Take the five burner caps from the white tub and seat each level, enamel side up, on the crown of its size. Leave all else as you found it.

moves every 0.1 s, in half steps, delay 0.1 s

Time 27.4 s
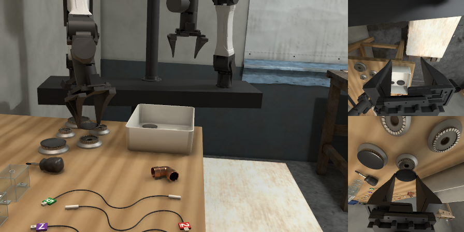C516 R446579493520593468581503559054 L512540584500600500599500510075

hold
hold
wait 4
R505508497499496498500
R505514495501496498500
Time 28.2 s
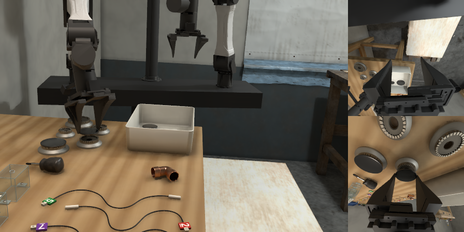C516 R446581493520593468581504559054 L512540584500600500599500510075

R504518495
R504518493
R502512492
R504508495
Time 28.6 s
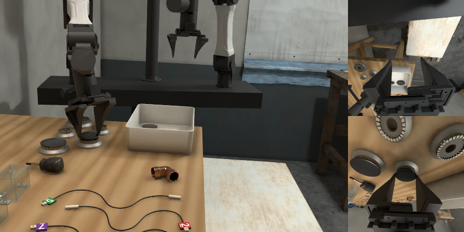C516 R446585493520593469580503560054 L512540584500600500599500510075

R499506496
R504508501
hold
R498508499
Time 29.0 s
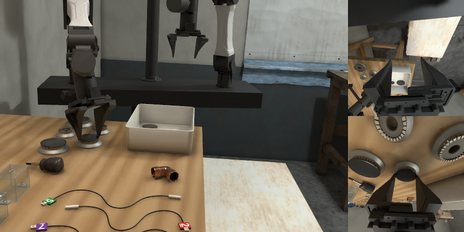C516 R447586493520592468580503560054 L512540584500600500599500510075

hold
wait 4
R502508501501498498511
hold
hold
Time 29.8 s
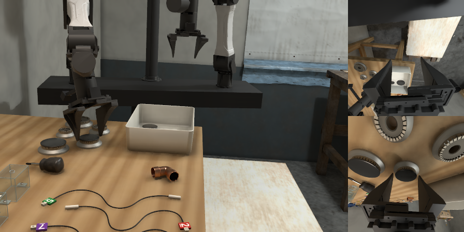C516 R447586493521592468580503560065 L512540584500600500599500510075

hold
R500496500
R501478498498500499500
R504454499
R502426501498502499500
R517412513499506502460
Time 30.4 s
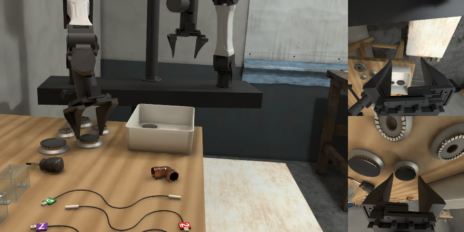C516 R447582493521593469580503560065 L512540584500600500599500510075

R540414536503510503460
R565434557505512505460
R580460573507514506476
R585480577509516506500
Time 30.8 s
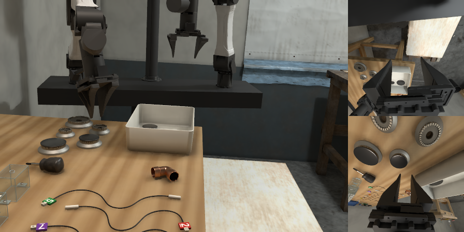C516 R455570500516594470583503555014 L512540584500600500599500510075

R584490581511518507500
R579492582511518507500
R579492582509518506500
R580498580507518504500
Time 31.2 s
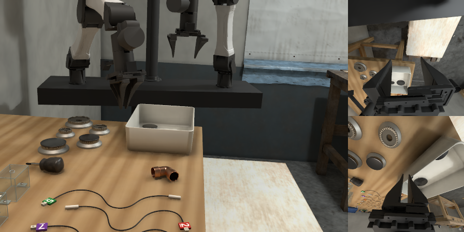C516 R469569513510596475588503548013 L512540584500600500599500510075

R579510575509516505500
R564528561509514506500
R546550546509510506500
R525558532507506506500
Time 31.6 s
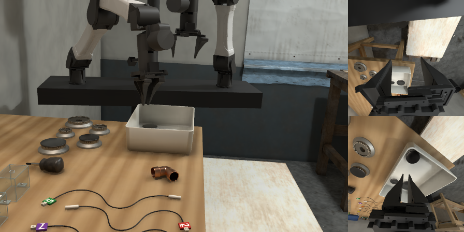C516 R484571528505598480593503537013 L512540584500600500599500510075

R512550518505502504500
R504534507503502503500
hold
hold
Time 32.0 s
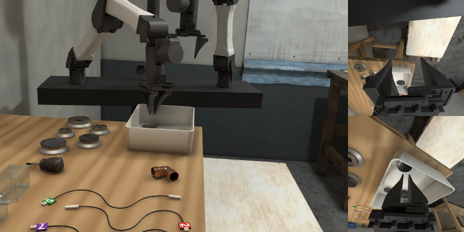C516 R487578531503598482593504536013 L512540584500600500599500510075

hold
R500508500
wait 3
R500524500499506502500
R501538498499512502500
R501544498500514500500
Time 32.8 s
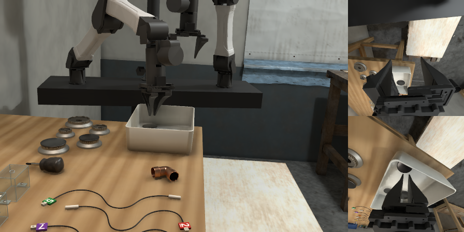C516 R487580530502598482594504534013 L512540584500600500599500510075

R502540501500512500500
R501532502
R501524504
R496518501
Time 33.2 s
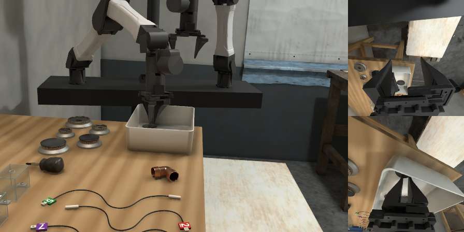C516 R487586531501598482596504528013 L512540584500600500599500510075

R493518502503502503500
R494522509505500505500
R495528509
R508526492498496501500
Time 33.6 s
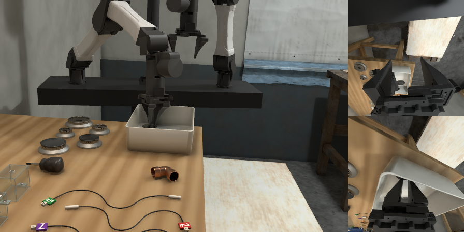C516 R487587531501598482596504528013 L512540584500600500599500510075

R529524477490492497500
R544524466483488493500
R549524466481488493500
R543524470483490493500
